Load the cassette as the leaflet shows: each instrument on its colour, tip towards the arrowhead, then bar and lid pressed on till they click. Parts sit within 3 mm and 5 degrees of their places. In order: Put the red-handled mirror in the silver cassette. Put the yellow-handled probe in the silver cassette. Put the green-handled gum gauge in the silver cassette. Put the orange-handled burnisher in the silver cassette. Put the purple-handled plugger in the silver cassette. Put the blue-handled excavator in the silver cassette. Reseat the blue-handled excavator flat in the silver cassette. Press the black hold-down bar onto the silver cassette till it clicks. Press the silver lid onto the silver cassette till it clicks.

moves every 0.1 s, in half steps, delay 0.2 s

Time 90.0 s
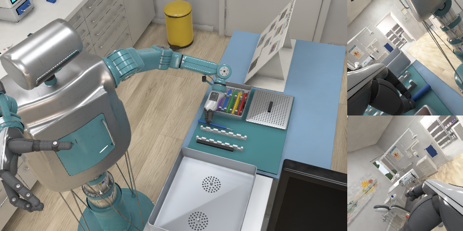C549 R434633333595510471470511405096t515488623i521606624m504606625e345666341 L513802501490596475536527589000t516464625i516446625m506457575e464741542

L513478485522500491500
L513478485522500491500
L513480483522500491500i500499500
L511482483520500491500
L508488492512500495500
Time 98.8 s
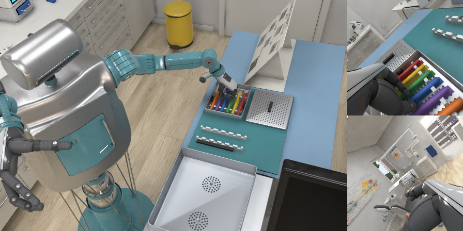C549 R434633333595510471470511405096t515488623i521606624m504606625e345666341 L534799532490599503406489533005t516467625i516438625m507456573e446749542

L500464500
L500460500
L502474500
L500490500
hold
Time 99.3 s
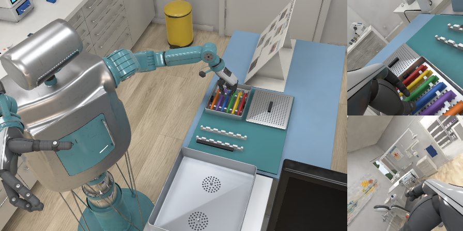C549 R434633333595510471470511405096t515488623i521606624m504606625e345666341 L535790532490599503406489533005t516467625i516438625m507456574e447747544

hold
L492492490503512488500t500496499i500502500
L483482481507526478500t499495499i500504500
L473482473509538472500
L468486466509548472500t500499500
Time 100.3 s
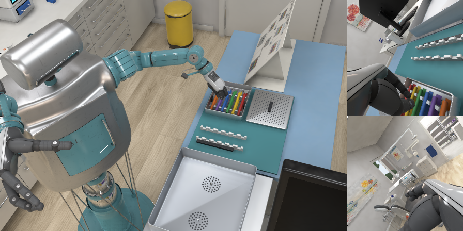C549 R434633333595510471470511405096t515488623i521606624m504606625e345666341 L525785520522597510438506579000t515462624i516443625m507456574e432747545

L461498450512570507500t500498500i500501500m499500500
L461500450512570509500t500496499i500503499m500500499e538492506
L461502450512570509500t500502501i500499501m500500501e544504496
L461500450512570507500m500500501e548496500
L462502452512570507500t500503501
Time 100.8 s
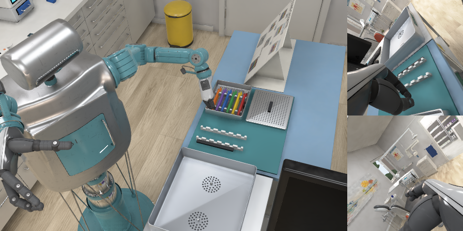C549 R434633333595510471470511405096t515488623i521606624m504606625e345666341 L515785507524597507499493600000t515459624i516446625m506456573e438741549

L462504452512568507500
L462506452512568507500
L461508450512570509500
L465510450513568511500
L468512454515562515500
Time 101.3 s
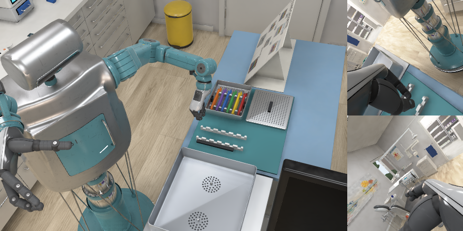C549 R434633333595510471470511405096t515488623i521606624m504606625e345666341 L504786493522598503560484579000t515462625i516444626m506456574e452737549

L472512457517554519500
L476512465517546521500
L481514471515538521500
L483516475513530519500
L487516479511524515500
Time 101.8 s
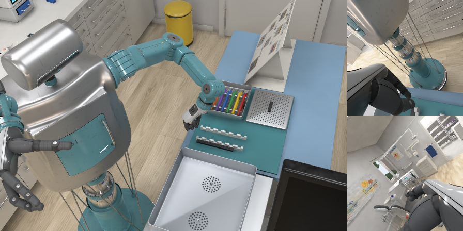C549 R434633333595511471469511405096t515488623i521606624m504606625e345666341 L496789482508599510593489536000t515462625i516444626m506456574e476729542

L491522484511520513500
L493526488509514512500e532504460
L496518492504508508500e515510477
hold
L498502500500500500500
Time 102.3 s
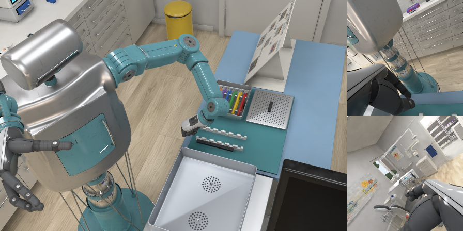C549 R434633333595511471469511405096t515488623i521606624m504606625e345666341 L493794478498598519599498517000t515462625i516444626m506456574e492723530

hold
L500504500500500502500
L504518498497498510500
L508534498495498516500
L506538498
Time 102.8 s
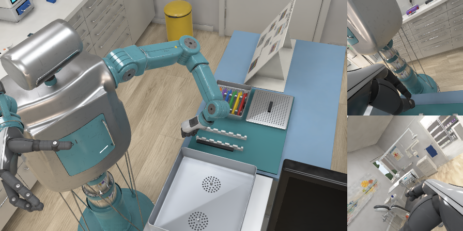C549 R434633333595510471470511405096t515488623i521606624m504606625e345666341 L492796478496598519599500516000t515462625i516444626m506456574e493724529

L502532498
L502520498500500500500
L506510498
L512504495
L518502495
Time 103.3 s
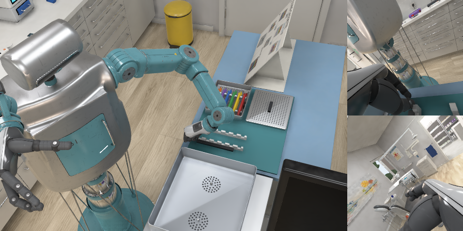C549 R434633333595510471470511405096t515488623i521606624m504606625e345666341 L493803477490598517598508517000t515462625i516444626m506456574e491733526

L526500491
L531500488
L537500486
L541500484
L543500484t500501500
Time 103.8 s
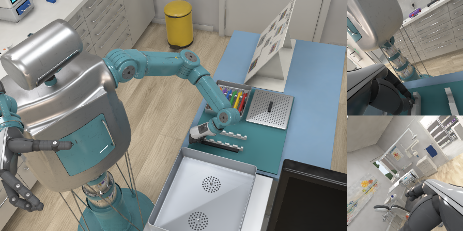C549 R434633333595510471470511405096t515488623i521606624m504606625e345666341 L500804475490598517598508517000t515461624i516444626m506456574e492736522

L545500484e516506461
L545502482e522498459
L547500482e524494459
L545500484e520496459
L543500484e516498457
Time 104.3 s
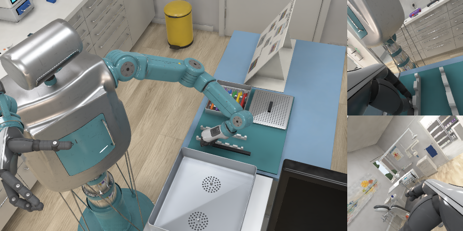C549 R434633333595510471470511405096t515488623i521606624m504606625e345666341 L512804470489598517598508517000t515461624i516444626m506456574e496739512

L539500486
L533500488
L527500489e512494467
L522500491e513490475
L512494495
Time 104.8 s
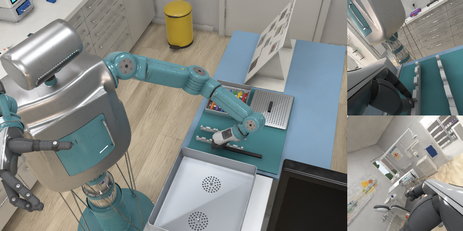C549 R434633333595510471470511405096t515488623i521606624m504606625e345666341 L522804467489598517598508517000t515462624i516444626m506456574e500739501

L500486500t500504500i500498499
L496474502t500509500i499492499
L498464502500498500500i499492500e507474520
L510460498498484496500e509470524
L526460495498468492500e505474526
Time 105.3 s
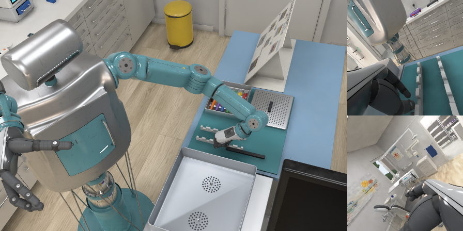C549 R434633333595510471470511405096t515488623i521606624m504606625e345667341 L524800466490598517598507517004t515467624i516440625m506456574e502736499

L536470490496454490500e503480524
L543480488493444488500
L549490488493436488500
L551496487491434488500
L547500488491438488500
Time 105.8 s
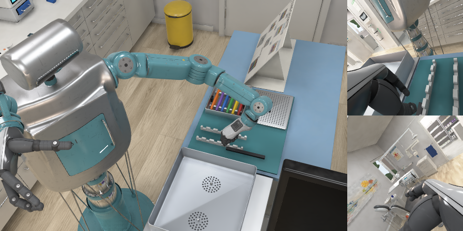C549 R434633333595510471470511405096t515488623i521606624m504606625e345666341 L532792463493599510585501552009t515470624i515436626m506456574e503730506

L542502490492446490500
L534506492492454494500
L530510493494462496500
L524516493496470496500
L518518495496476496500
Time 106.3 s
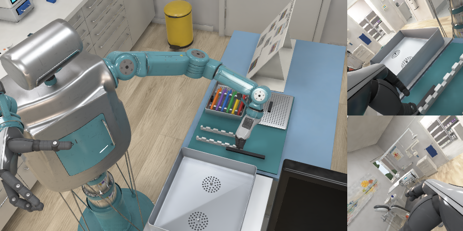C549 R434633333595510471470511405096t515488623i521606624m504606625e345666341 L544792460497600501548500587009t515471624i515436626m506456574e501728513

L510512498498486498500
hold
hold
hold
L497470516497500488500
L493444530497500478500
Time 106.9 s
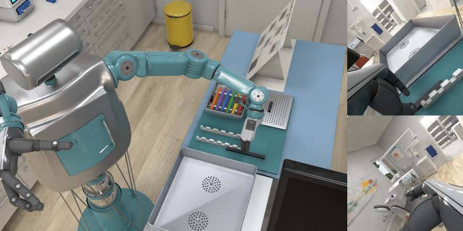C549 R434633333595510471470511405096t515488623i521606624m504606625e345666341 L547795459499600499535502594009t515471624i515436626m506456574e500729514

L488444539497500474500
L484460537495502476500
Re498500500 L484472539497502478500e508328504
L487478553503500480500
L490474579505496482500
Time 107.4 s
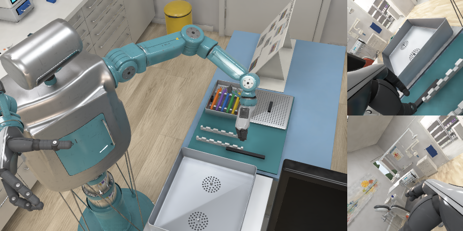C549 R434633333595510471470511405096t515488623i521606624m504606625e345666341 L545785467516599496535498594010t515471624i515436626m506456574e498706528

L484478589505498488500
L483484595506498496500
L481492599508498500500
L481496601508500502500
L481502603510500503500e464500538
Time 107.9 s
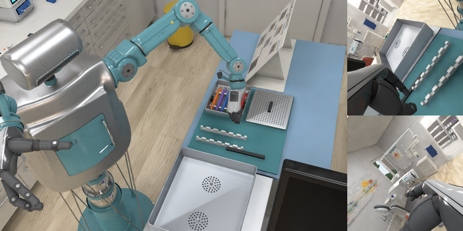C549 R434633333595510471470511405096t515488623i521606624m504606625e345666341 L542779486530595500533489594010t515471624i515436626m506456574e493682531

L481508603510498503500e466512538
L483516601506498510500e474524531
L485522599501500520500e493544520
L488530589495500528500e510562507
L492536573492500532500e529574489
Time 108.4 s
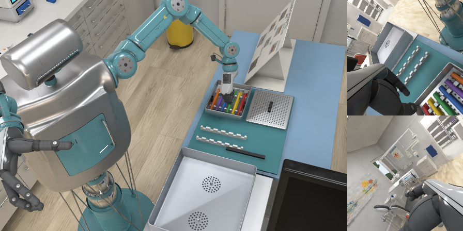C549 R434633333595510471470511405096t515488623i521606624m504606625e345666341 L537780514526596507533484593010t515471624i515436626m506456574e483683541

L495534552491500528500e533574480
L499528528493500518500e527556479
Re500500500 L499524514497500510500e517544485
Re498500500 L498524510498500506500e511540487
L500516506498500504500e507528490
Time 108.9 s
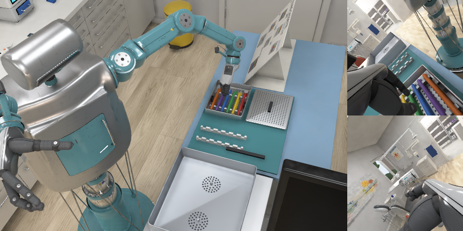C549 R434633333595511471470511405096t515488623i521606624m504606625e345666341 L534788530503600499535500594010t515471624i515436626m506456574e489700539

L502508502500500502500e504512494
hold
hold
L500500500
hold
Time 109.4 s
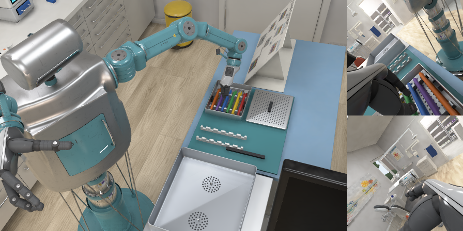C549 R434633333595510471470511405096t515488623i521606624m504606625e345666341 L534791532499600498535502594010t515471624i515436626m506456574e491706537

Le492510506
hold
Le489516511
L500500502e487518511
Le485520511
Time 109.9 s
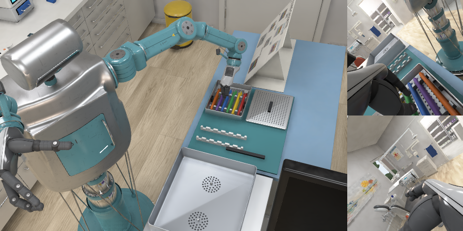C549 R434633333595510471470511405096t515488623i521606624m504606625e345666341 L534791532499600498535502594010t515471624i515436626m506456574e490707538

Le486518509
Le484522509
Le486524507
Le484528507
Le486526505
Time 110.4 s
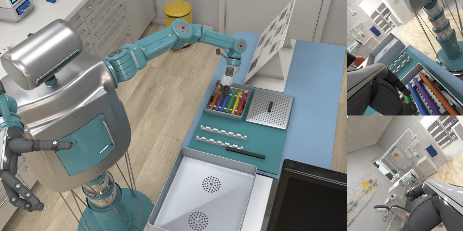C549 R434633333595510471470511405096t515488623i521606624m504606625e345666341 L534791532499600498535502594010t515471624i515436626m506456574e486712540

Le488526503
L500498500e488526501
Le488532499
L500500500e490530497
Le494528494
